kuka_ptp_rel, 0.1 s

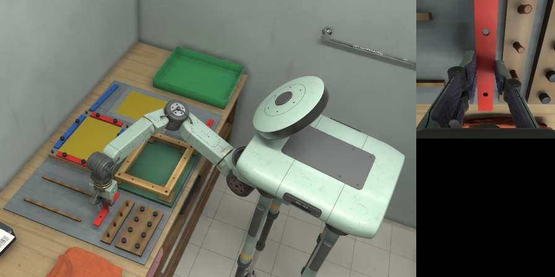R joints 8 109 -88 94 -70 91 -15, 623 340 80, 0 -1 -100, -98 -19 1, 23. Torso joints 572. Base. Camera -70 1006 1457, 29 -63 -72, -85 -51 10

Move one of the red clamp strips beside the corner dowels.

PTP_REL {A1 -0.32, A2 -0.49, A3 -0.60, A4 0.06, A5 -0.56, A6 -0.51, A7 0.21}
GRIP(12.3)
